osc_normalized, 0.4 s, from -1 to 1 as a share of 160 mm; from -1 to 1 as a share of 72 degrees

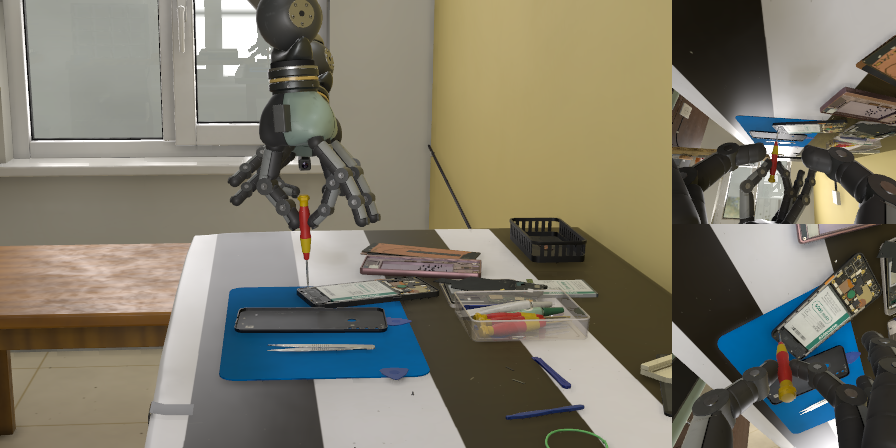R 336 97 798, 7 -14 -99, 93 -34 12, 5, tips 0 -12 144, 23 78 145, 0 11 145, -23 78 145. L 348 270 788, 0 -71 -71, 100 0 0, 29, tips 0 24 129, 23 -102 129, 0 -23 131, -23 -103 129. Base. Camera 321 -1054 1051, 4 97 -22, 100 -4 0

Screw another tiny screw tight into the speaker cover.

[-0.006, 0.019, 0.000, 0.007, -0.004, -0.570, 1.00, 0.000, 0.000, 0.000, 0.000, 0.000, 0.000, 0.000, 0.000, 0.000, 0.000, 0.000, 0.000, 0.000, 0.000, 0.000, 0.000, 0.000, 0.000, 0.54, 0.000, 0.000, 0.000, 0.000, 0.000, 0.000, 0.000, 0.000, 0.000, 0.000, 0.000, 0.000, 0.000, 0.000, 0.000]
